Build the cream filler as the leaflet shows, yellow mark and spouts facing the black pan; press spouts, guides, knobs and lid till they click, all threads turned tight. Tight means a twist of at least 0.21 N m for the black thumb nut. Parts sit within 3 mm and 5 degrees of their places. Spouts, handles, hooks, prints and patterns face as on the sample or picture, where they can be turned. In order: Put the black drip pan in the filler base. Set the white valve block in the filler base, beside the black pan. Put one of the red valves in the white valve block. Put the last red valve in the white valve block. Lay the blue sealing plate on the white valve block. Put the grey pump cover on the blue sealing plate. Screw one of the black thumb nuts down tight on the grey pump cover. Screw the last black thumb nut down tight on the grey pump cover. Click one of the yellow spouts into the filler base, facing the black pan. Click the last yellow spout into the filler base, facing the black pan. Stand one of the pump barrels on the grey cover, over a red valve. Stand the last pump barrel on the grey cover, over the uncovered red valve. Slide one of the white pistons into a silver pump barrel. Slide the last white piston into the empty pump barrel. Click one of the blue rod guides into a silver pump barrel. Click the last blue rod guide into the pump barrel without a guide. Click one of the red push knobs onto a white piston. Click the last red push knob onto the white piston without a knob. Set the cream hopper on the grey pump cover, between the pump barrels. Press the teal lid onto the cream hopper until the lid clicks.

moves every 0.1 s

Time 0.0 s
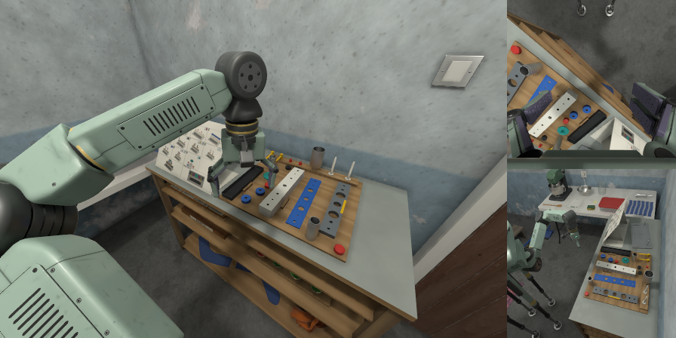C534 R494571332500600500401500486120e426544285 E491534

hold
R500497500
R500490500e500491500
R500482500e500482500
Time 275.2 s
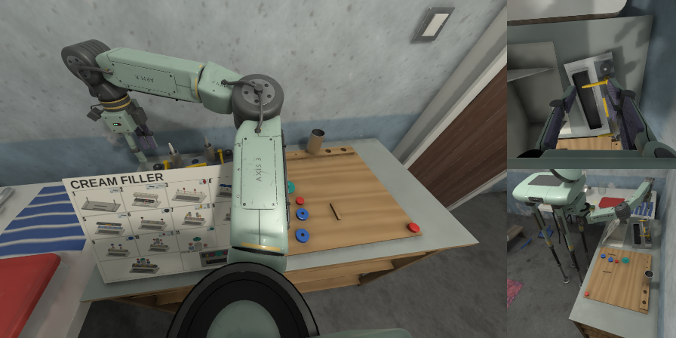C547 R418592355500600501498499600052e501544331 E493547

R554509498499514500500
R554509498499514500500
R554510499499514499500
R552510499500514499500
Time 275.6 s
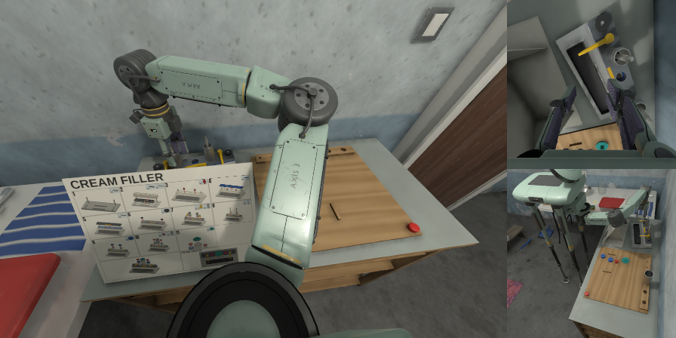C547 R441596354500600500519500598052e524544326 E493547

R553510498500514499500
R549508498499512500500
R545508499499512500500
R537507499499511500500
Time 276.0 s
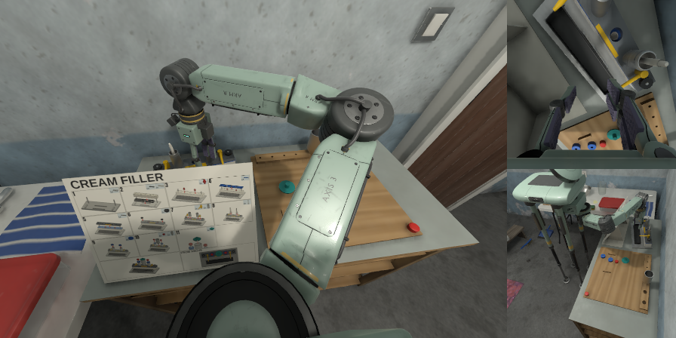C547 R460600353499600500535500594052e543545317 E493547

R529505498500510499500
R530505498500513499500e522504485
R534506498499516499500e526515486
R535507497499517500500e526515484
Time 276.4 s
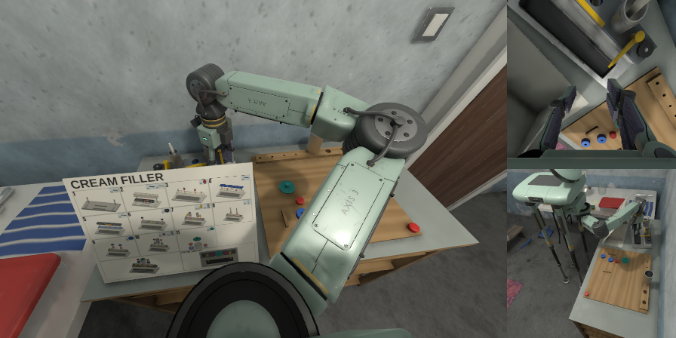C547 R476603352500600500556500583052e554548311 E493547

R535507496500517500500e525508479
R532505494500514499500
R533506493500512499500
R539508490500510500500
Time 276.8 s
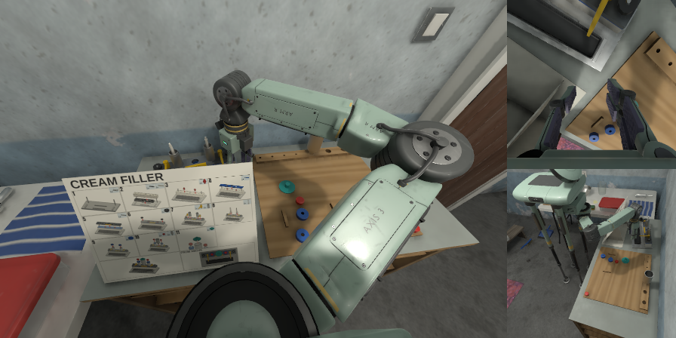C547 R491605349500600500571500570052e564551301 E493547

R547509487500509500500
R550509484500510500500
R549510482499510500500
R547510479499510500500
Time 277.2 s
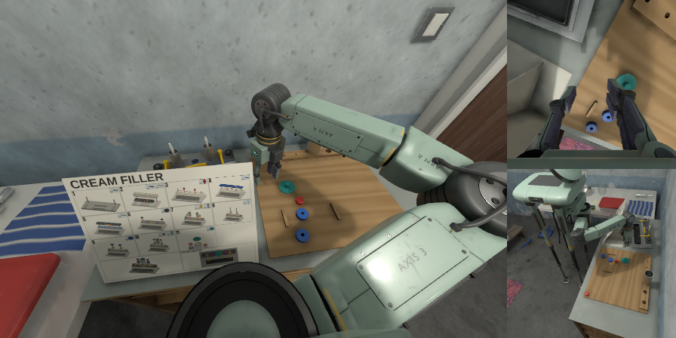C547 R509609343499600500580500560052e577554282 E493547

R547510477500509499500e518501450
R546510475500509499500e515500448
R542509475500509499500
R536508477499508500500
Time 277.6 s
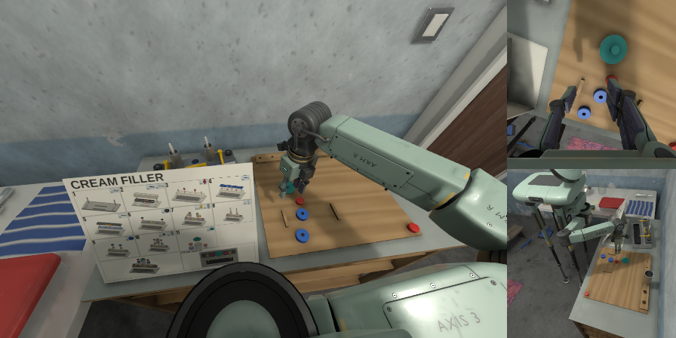C547 R531614331500600501588500547052e584557259 E493547

R527506482499506500500
R518505487500506500500
R512506491500506499500
R511512492499504499500
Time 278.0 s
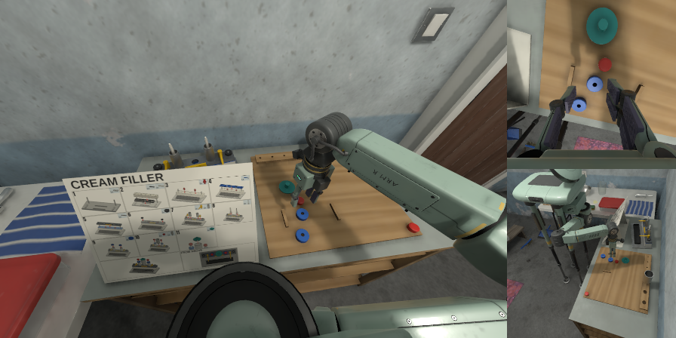C547 R539617325500600501592500539052e585559248 E493547

R511519492
R507519495
R502513498
R500507500
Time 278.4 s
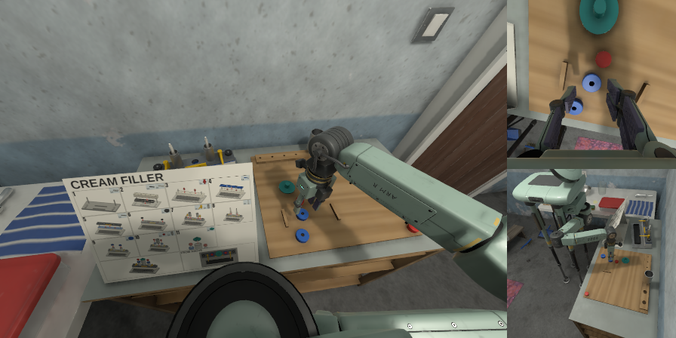C547 R541624323500600500592500538052e586562245 E493547

R500502500
hold
hold
hold
R500506500
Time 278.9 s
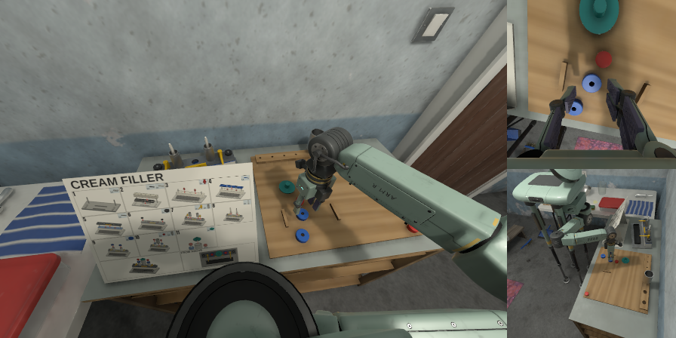C547 R541624323500600500592500538052e586563245 E493547

R500512500
R500518500
R500520500
R500517500
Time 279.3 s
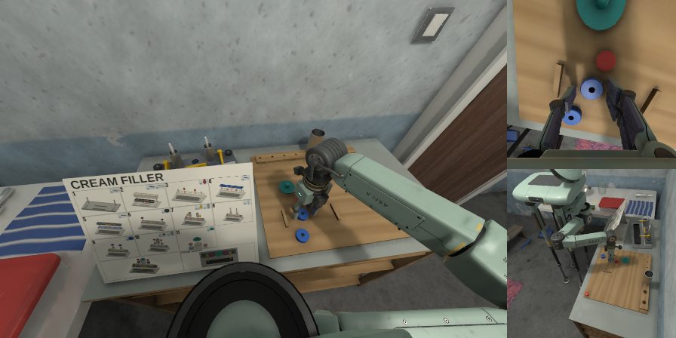C547 R541631323500600500592500538052e587566245 E493547

R500510500
R500504500
hold
hold
R500500500501501500460
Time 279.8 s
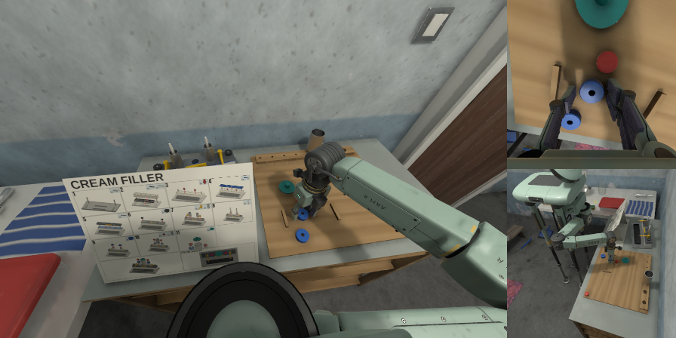C547 R541634323500600500592500538052e587567246 E493547

R500500500501501500460
R500500500500500500460
R500500500500500500460
R500500500500500500460
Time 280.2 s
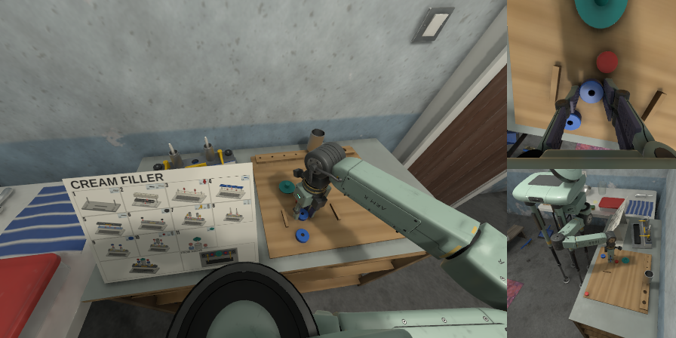C547 R541634323500600501593500538040e587567245 E493547

hold
hold
hold
hold
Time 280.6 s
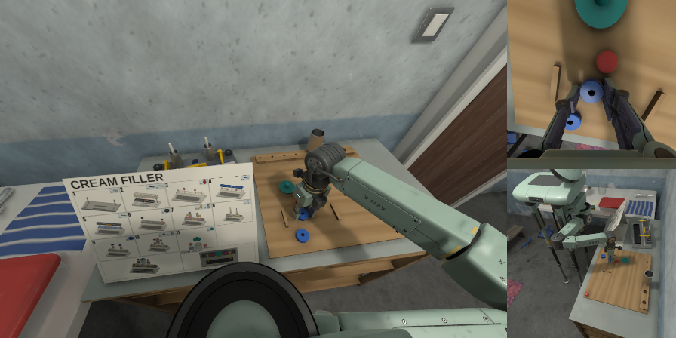C547 R541634323500600501593500538039e587567245 E493547

hold
R500493500
R498484502
R492475505
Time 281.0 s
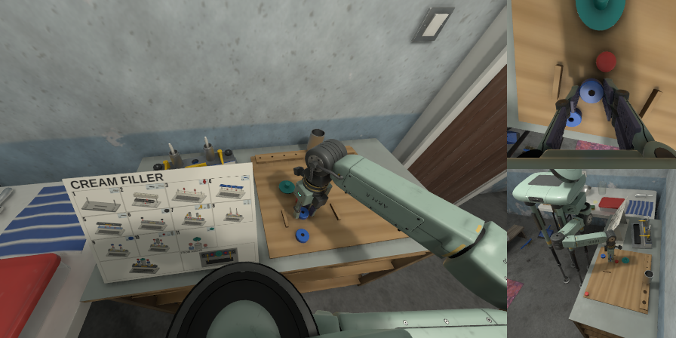C547 R541630324500600501593500538039e587565245 E493547

R486472509499499500500
R485478510500495500500
R487487508500491500500
R485491509500488501500
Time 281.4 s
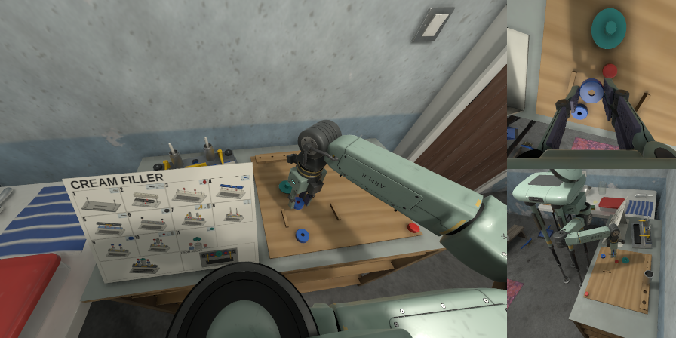C547 R536621327500600501590499543039e586560252 E493547

R481490513500486501500
R472486519500484500500
R463481524500481500500
R459480526500480500500
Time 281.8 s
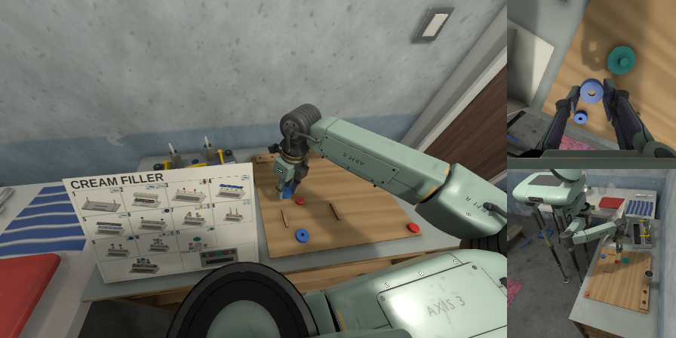C547 R526616334500600500579500562039e583558267 E493547

R458479527500479500500
R458479527500479500500
R458478527501479500500
R458478526501479501500
